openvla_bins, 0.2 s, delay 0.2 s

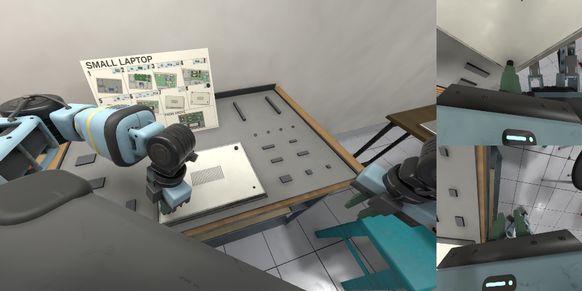R 344 156 378, 0 64 77, 62 60 -50, 20. L -140 167 404, -25 81 54, 72 53 -46, 0. Base. Head 21 50. Camera 476, 0 -64 -77

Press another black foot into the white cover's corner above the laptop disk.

128 128 128 128 128 128 46 128 133 133 128 128 128 0 128 128 128 128 128
